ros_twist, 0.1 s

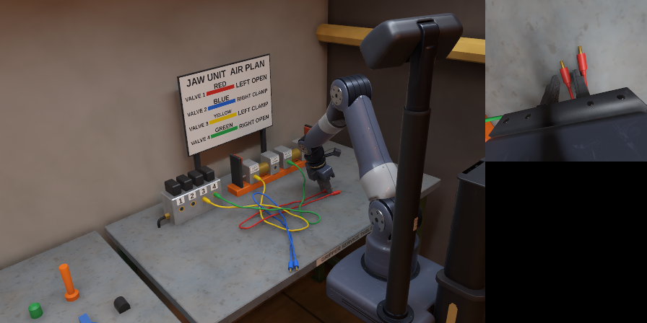R 483 -201 17, -6 -32 -95, -99 17 1, 28. Base. Camera -505 933 868, 72 -54 -43, -63 -78 -7

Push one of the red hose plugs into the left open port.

twist: {linear: {x: -0.001, y: 0.004, z: -0.011}, angular: {x: 0.00, y: 0.00, z: 0.00}}
gripper: {position: 0.028}
cmd_vel: {linear: {x: 0.000, y: 0.000}, angular: {z: 0.00}}
